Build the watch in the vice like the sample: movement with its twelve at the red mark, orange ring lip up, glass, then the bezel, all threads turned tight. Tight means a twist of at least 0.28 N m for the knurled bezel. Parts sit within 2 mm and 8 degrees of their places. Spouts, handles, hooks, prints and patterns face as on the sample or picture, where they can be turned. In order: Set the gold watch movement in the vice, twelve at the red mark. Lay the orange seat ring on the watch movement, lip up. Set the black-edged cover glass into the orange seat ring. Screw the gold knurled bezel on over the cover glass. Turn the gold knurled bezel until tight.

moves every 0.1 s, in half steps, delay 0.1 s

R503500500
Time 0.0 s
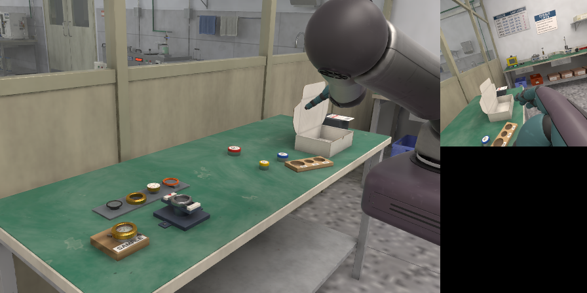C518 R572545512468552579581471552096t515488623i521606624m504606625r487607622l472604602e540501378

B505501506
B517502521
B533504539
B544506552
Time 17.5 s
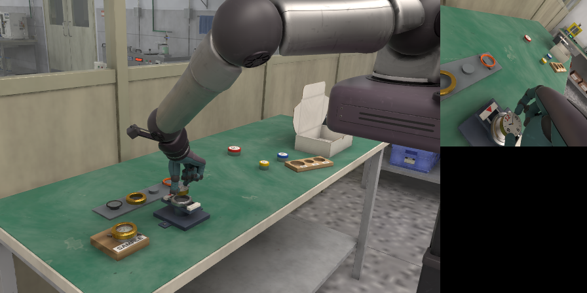C518 R479603482500600500537500593020t517522607i517569608m506545563r490543556l478541551e510500395

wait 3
R502496503
hold
hold
R503498501
hold
hold
R504506499504502502500
R506514498505502504500
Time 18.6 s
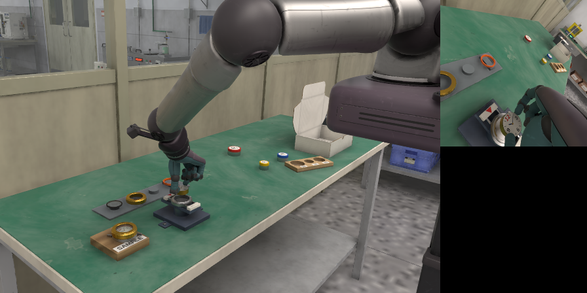C518 R479603483500600500536500593020t517522607i517569608m506545563r490543556l478541551e510500395

R505518497505502504500
R505516497
R503510498501502502500
R503508501
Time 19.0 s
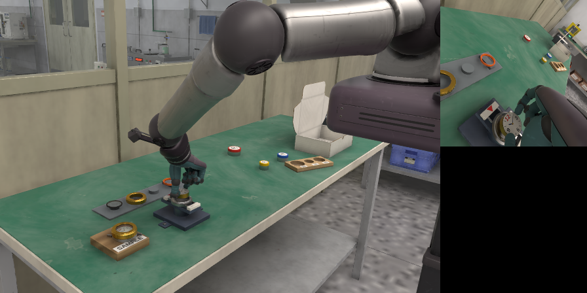C518 R479606482498600502537498593020t517522607i517569608m506545563r490543556l478541551e511503393

R503506501
R503506501
R503506501
R503506501
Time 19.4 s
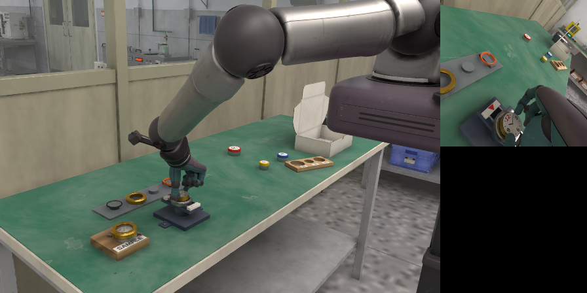C518 R479607482498600502538499593020t517522607i517569608m506545563r490543556l478541551e511504394

R503508501
R503508501
R503506501
R503504501
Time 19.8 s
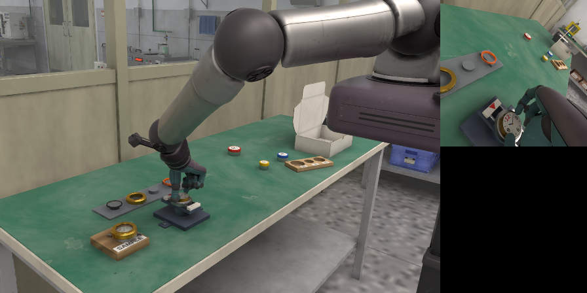C518 R479609482498600502538498593020t517522607i517569608m506545563r490543556l478541551e511505394

hold
hold
hold
Rt501509497i502490496
Rt500503499i500497499
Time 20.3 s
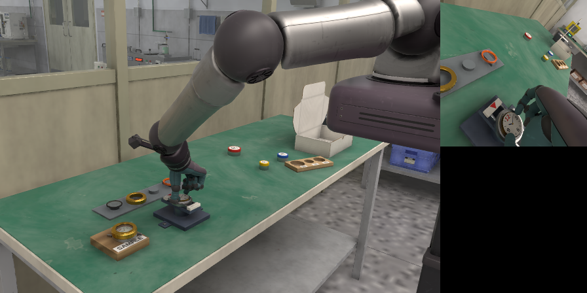C518 R479609482498600502538499593020t517522607i517569608m506545563r490543556l478541551e511505394

Rt500499500i500501500
Rt499496500i499503500
Rt499494500i499506500
Rt499493501i499510501m500499505r500498503l500500503
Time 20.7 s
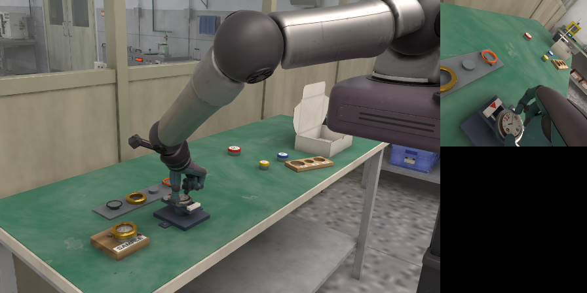C518 R479609482498600502538499593025t516519607i516572608m506545563r490543556l478541551e511505394

Ri499507501m500498507r500499503l500499503
Rm500498508r500498506l501498506
R503496501500498500500i500501500m500500506r500499503l500499504
R503484501500488500500m500501504r500500502l500500503
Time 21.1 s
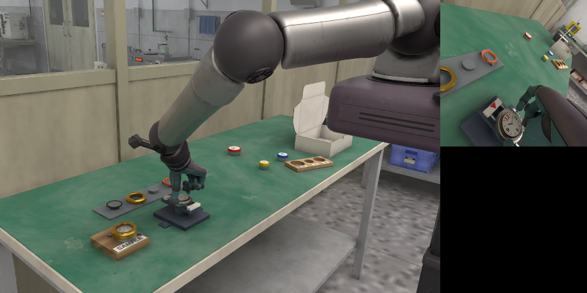C518 R479609482498600502538498593032t516514608i516579609m506543571r490541562l478540556e511505394

R500472507501478502500m500501503r500500502l500500502
R495464532499466503500
R488464561499458503500r500500502
R479470591499452503500r500500502l501500501
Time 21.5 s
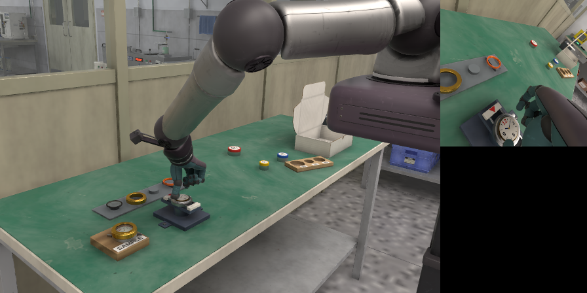C518 R478604486497600502523499597033t516514608i516579609m506544574r490541564l478540558e509499396

R473478607499450503500
R472488616499448503500
R471494618499448503500r500499501l500499501
R471500618499448503500
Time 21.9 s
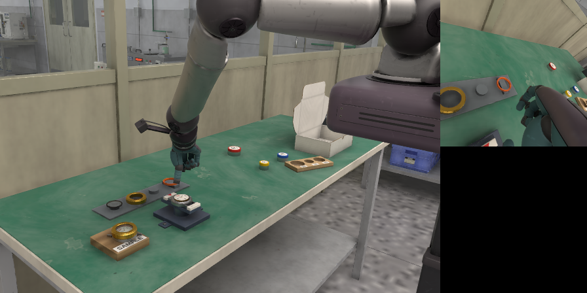C518 R473602504496600500494500600033t516514608i516579609m506544574r490541565l479539559e502488418

R471506618499450503500
R471512614499454503500
R473518607499462503500
R479526584499474503500
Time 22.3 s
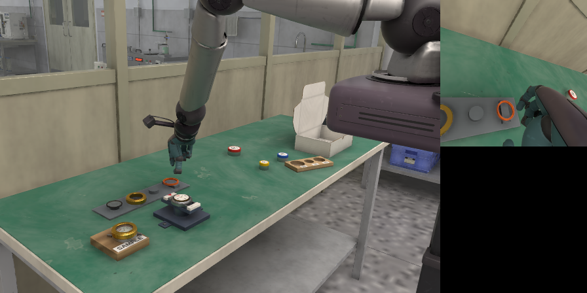C518 R468604523495600498468500595033t516514608i516580609m506544574r490540566l478539560e503482450

R487532559
R494528531
hold
hold
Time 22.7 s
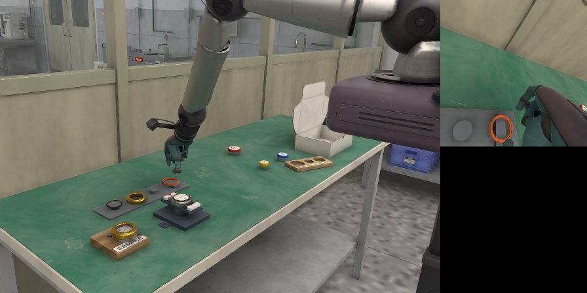C518 R466609530495600497462500593033t516514608i516580609m506544574r490540566l478539560e505486460

hold
hold
R502520499
R500542500
R500550500
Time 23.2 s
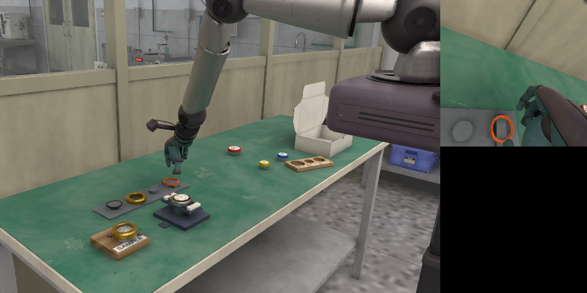C518 R466610530495600498462500593033t516514608i516580609m506544574r490540566l478539560e504488460

R500544500
R502530499
R503518501
R503510501
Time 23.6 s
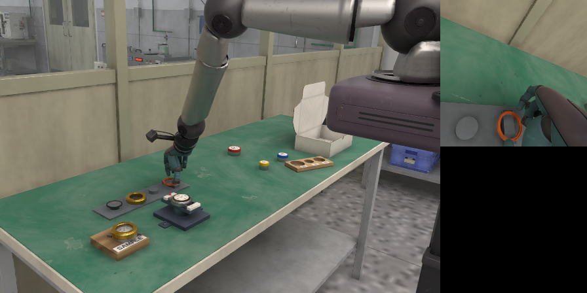C518 R465618530495600497462500593033t516514608i516580609m506544574r490540566l478539560e504495460

hold
hold
hold
hold
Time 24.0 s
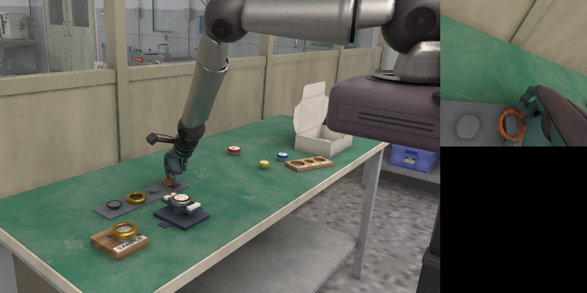C518 R465619530495600498462500593033t516514608i516580609m506544574r490540566l478539560e504495460

Rt501505498i501495498
hold
hold
Rt500505499i500495500
Rt500502500i500498500
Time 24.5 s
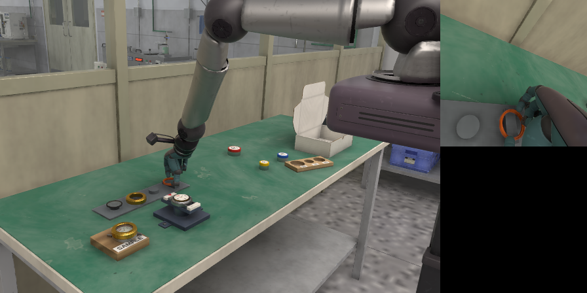C518 R465619530495600498462500593027t516518607i516575607m506544574r490540566l478539560e504495460

Rt500504499i500496499m500500497r500500497l501501497
R503498501
R503496501t500505499m500500497r500500497
R503488501i501495499m500500497r500500497l501500498
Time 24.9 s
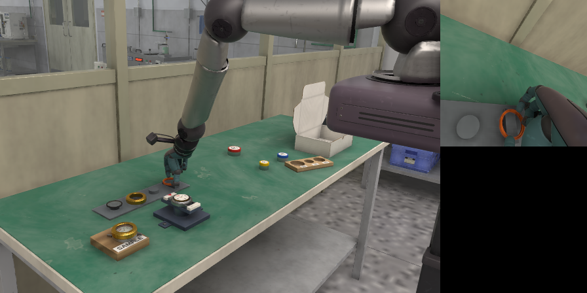C518 R465618530495600498462500593026t516518607i516575608m506544572r490540563l479539557e504495460

R502476499500496500500
R506458491500490500500m500500497r500500497l500500498
R509440474500486500500
R517432450500480500500m500500497r500501498l500501498
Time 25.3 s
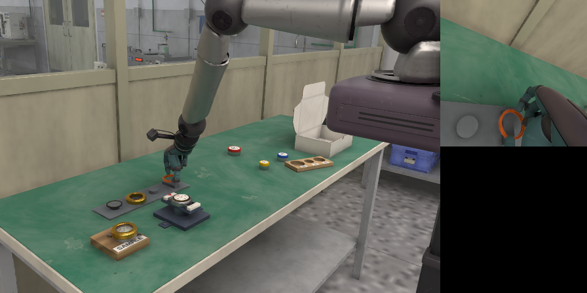C518 R466613529495600498459500591026t516518607i517575608m506544568r490540560l479540555e505488462

R523432419500476500500
R530442395500472500500
R535454380500470500500m500501498r500501498l500501498
R537464373500470500500
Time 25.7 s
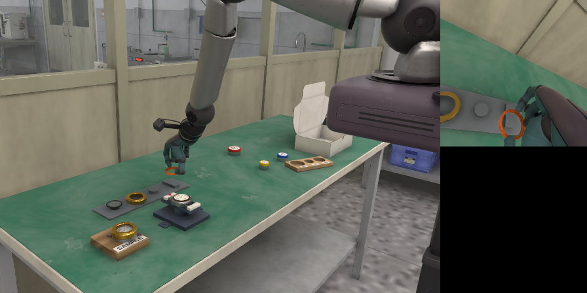C518 R470603514495600497446500584026t516518607i517575608m506544566r490541558l478541553e507473459

R538474371498474501500
R536484372498478501500
R535494377498482501500
R532506397
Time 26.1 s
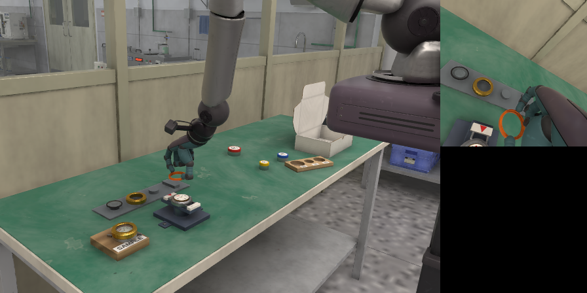C518 R475600496495600497436499577027t516518607i517575608m506545565r490542557l478541552e507466453

R523520424
R516524453499498498500
hold
hold
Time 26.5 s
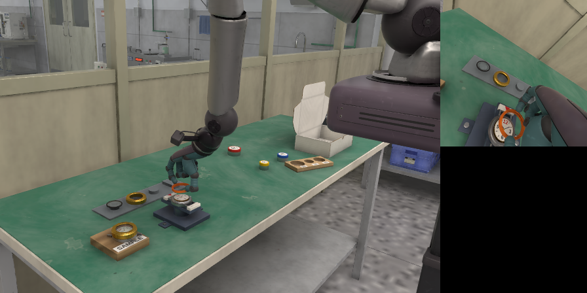C518 R478603483496600496433500574027t516518607i517575608m506545565r490542557l478541552e505467444

hold
hold
R503510501496500508500
R504522499493500512500
R506526501493500512500
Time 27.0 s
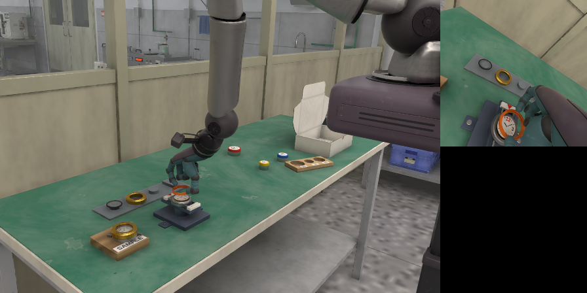C518 R478604482494600495433500574027t516518607i517575608m506545565r490542557l478541552e505468447

R504520499
R502512499
R502508499
hold
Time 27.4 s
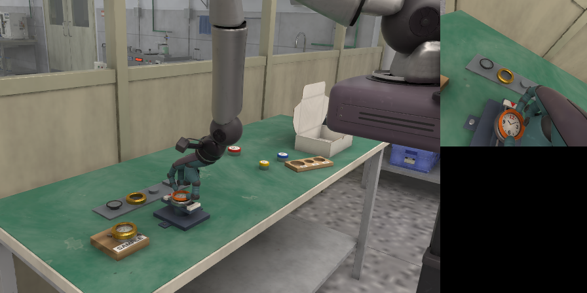C518 R478608482490599493433499574027t516518607i517575608m506545565r490542557l478541552e505471450

R503504501
hold
hold
hold
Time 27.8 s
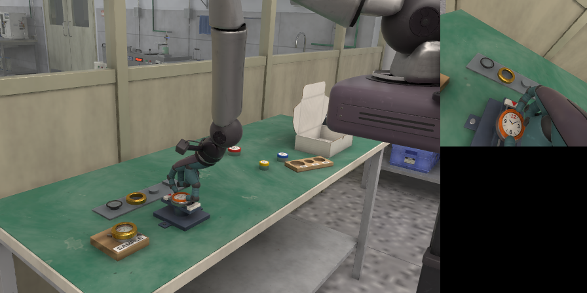C518 R478608482490599493433499574027t516518607i516575608m506545565r490542557l478541552e505472450

Rt500502499i500498499
Rt500499500i500499500
Rt499498501i500502500
Rt499496502i499504501
hold
R503498501m500499503r500500502l500500502
Rm500499505l500500503
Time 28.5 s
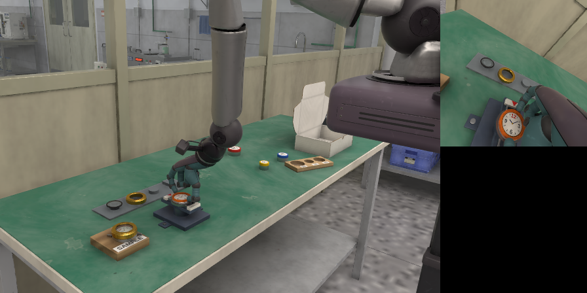C518 R479609482491599493433499574032t515515608i516579609m506545565r490542557l478541552e505472450

Rm500499507r500499506l500499503
R501490502m500500506r500499504l500500503
R497474502m500500504r500500504l501498504
R476464504501500497500m500500503r500500502
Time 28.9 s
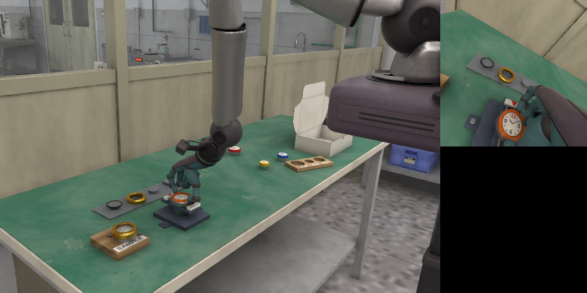C518 R478608482490599493433499574032t515514609i516579609m506543572r490541562l478541556e505471450

R441462509502500496500r500500502l501499503
R405468513502500496500r500500502
R383480516504500495500r500500502l500500501
R373490519504500495500
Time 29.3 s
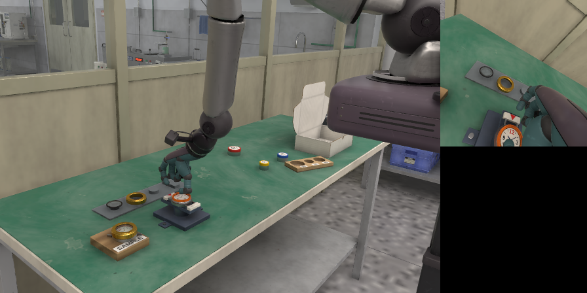C518 R468603484492600494433500574032t515514609i516579609m506543574r490541565l479539559e505468445

R368500519504500495500
R368510519504500495500
R371518520
R389528515
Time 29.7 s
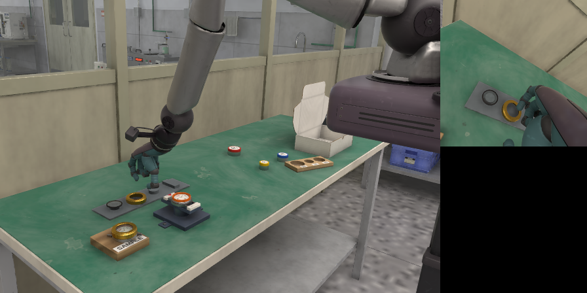C518 R447603488496600496433501575032t515514609i516579609m506543574r490541566l479539559e502479437

R417538510
R451536506
R478524503
hold
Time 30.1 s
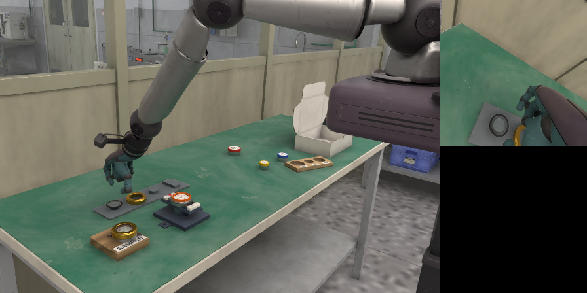C518 R433609489497600496433501575032t515514609i516579609m506543574r490541566l479539559e500491435

hold
hold
hold
R502520499t500502500i500498500
R502540499t501504499i501495499m500500497r500500497l500500498
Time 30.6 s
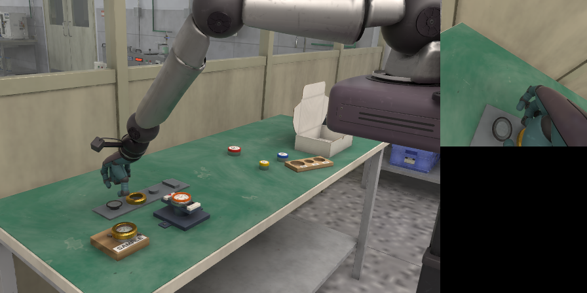C518 R433610489496600496433500574032t515514609i516579609m506543574r490541566l479539559e500493435

R502550499t500501500i500498500m500500499r500499500l501500500
R502542499t500503499i500497499m500500498r500500498l500500499
R502530499t500499499i500502500m500500502r500500502l500500501
R503518501i500502499l500500501
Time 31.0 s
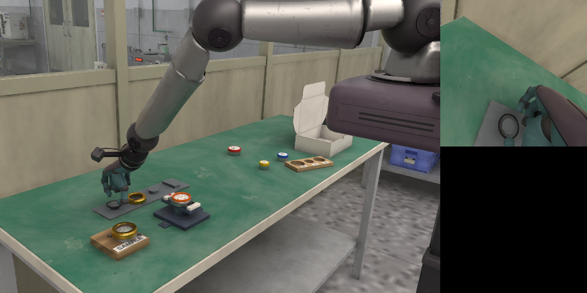C518 R432617489496600496433500574027t515517608i516576608m506543573r490540565l479539559e500500435

hold
R503504501
hold
hold
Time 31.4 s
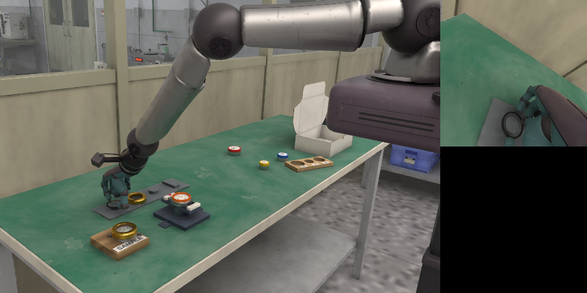C518 R432619489496600496433500575030t516516607i516578607m506543574r490540566l479539560e501502435

hold
Rt501503499i501495500
R503496501
Rt501506499i500495500
Ri500495500
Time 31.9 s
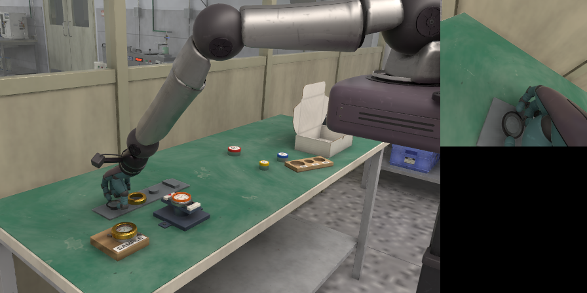C518 R432619489496600496433500575025t516519606i517574607m506543574r490540566l479539560e501502435

Ri500495500
Rt499499500i500499500
Rt500502499i501497498m500500497r500500498l500500498
Rt500503499r500500497l501500497
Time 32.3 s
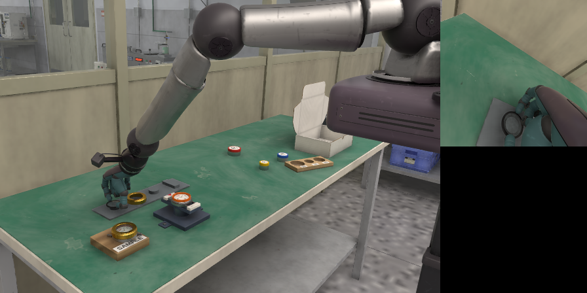C518 R432619489496600496433500575023t516519607i517572608m506543574r490540566l479539560e501502435

Rt501504499i501496499m500500497
Rt500504499i500495499m500500497r500500497l501501497
Rm500500497r500500497
R503496501m500500497l500500498
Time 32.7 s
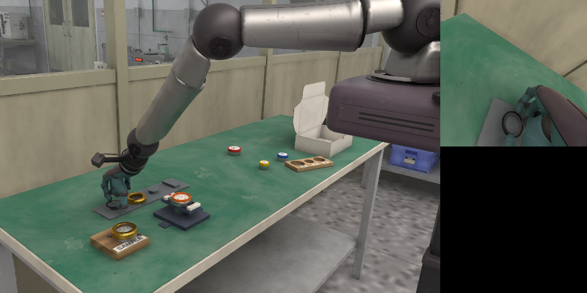C518 R432619489496600496433500575023t517520607i517573608m506544570r490540562l479540556e501502435

R503492501m500500497r500500497l500500498
R503480501500496500500
R506468501500492500500m500500497r500501498l500501498
R517450500500488500500
